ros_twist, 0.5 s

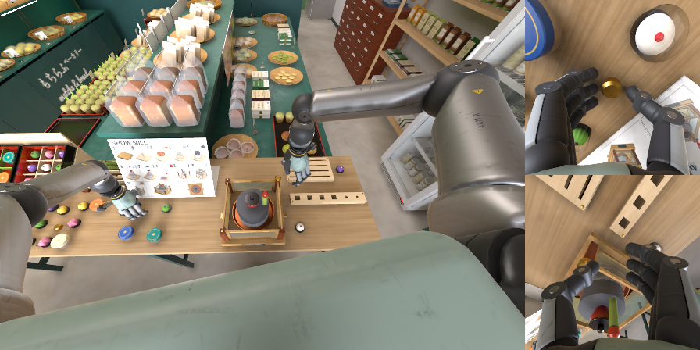R 486 -212 207, -2 -3 -100, -86 -51 3, 37, tips 0 -28 145, 23 26 146, 0 27 147, -23 26 147. L 556 501 18, -4 -1 -100, 94 34 -4, 38, tips 0 28 144, 23 -27 146, 0 -27 146, -23 -27 147. Base. Camera 125 -13 806, 54 -11 -83, -19 -98 0

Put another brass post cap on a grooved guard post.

right_twist: {linear: {x: 0.000, y: 0.000, z: 0.001}, angular: {x: 0.00, y: 0.00, z: 0.00}}
right_gripper: {position: 0.036}
right_thumb: {thumb_x: 0.000, thumb_y: 0.000, thumb_z: 0.000}
right_index: {index_x: 0.000, index_y: 0.000, index_z: 0.000}
right_middle: {middle_x: 0.000, middle_y: 0.000, middle_z: 0.000}
right_ring: {ring_x: 0.000, ring_y: 0.000, ring_z: 0.000}
left_twist: {linear: {x: 0.000, y: 0.000, z: 0.000}, angular: {x: 0.00, y: 0.00, z: 0.00}}
left_gripper: {position: 0.026}
left_thumb: {thumb_x: 0.000, thumb_y: -0.015, thumb_z: -0.004}
left_index: {index_x: 0.000, index_y: 0.008, index_z: -0.002}
left_middle: {middle_x: 0.000, middle_y: 0.008, middle_z: -0.002}
left_ring: {ring_x: 0.000, ring_y: 0.010, ring_z: -0.002}
cmd_vel: {linear: {x: 0.000, y: 0.000}, angular: {z: 0.000}}
